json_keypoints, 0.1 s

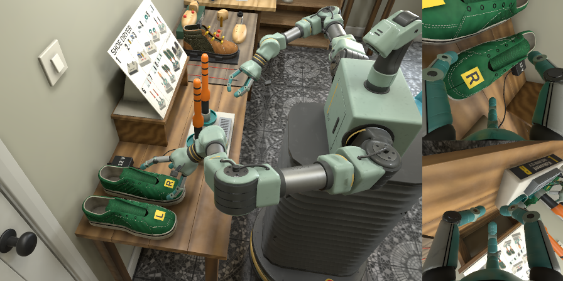R 431 -316 91, 52 55 -65, 30 60 74, 31, tips 0 -24 147, 20 12 146, -21 12 147. L 623 163 88, 70 14 -70, 69 14 71, 133, tips 0 75 146, 65 -37 147, -64 -37 147. Base. Camera 369 772 951, 10 -67 -73, -99 -15 1
{"right": {"points": [368.3, -382.6, 169.5, 422.8, -331.7, 72.1, 438.3, -301.2, 110.1], "thumb": [0.0, -23.7, 146.7], "index": [20.4, 11.6, 146.4], "middle": [-20.5, 11.6, 146.8]}, "left": {"points": [538.6, 146.4, 172.0, 675.3, 173.2, 142.8, 570.2, 152.4, 33.3], "thumb": [0.0, 74.9, 146.4], "index": [64.6, -37.1, 146.7], "middle": [-64.3, -37.3, 146.5]}, "base": [0.0, 0.0, 0.000]}

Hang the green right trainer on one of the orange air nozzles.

{"right": {"points": [368.3, -382.7, 169.5, 422.7, -331.8, 72.0, 438.3, -301.3, 110.0], "thumb": [0.0, -24.2, 146.7], "index": [20.5, 11.7, 146.3], "middle": [-20.4, 11.6, 146.8]}, "left": {"points": [545.5, 149.0, 168.2, 682.6, 174.6, 140.0, 578.3, 155.0, 29.8], "index": [64.1, -37.1, 146.2], "middle": [-64.7, -37.3, 146.3]}, "base": [0.0, 0.1, 0.000]}
